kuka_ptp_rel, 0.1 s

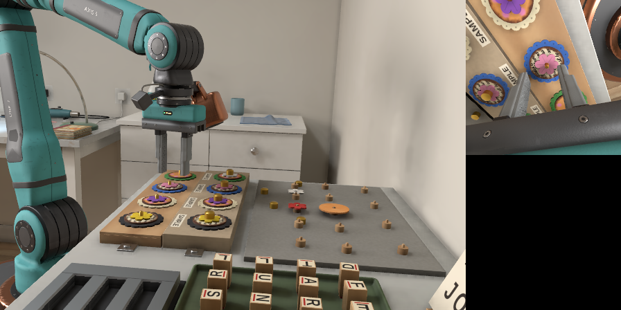R joints 13 -17 127 0 71 -103, 449 -92 59, 0 0 -100, -100 0 0, 37. Camera 847 -838 264, -34 92 -21, 93 36 3

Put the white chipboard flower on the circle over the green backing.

PTP_REL {A1 -1.75, A2 1.53, A3 -1.41, A4 -0.02, A5 -0.16, A6 1.45}
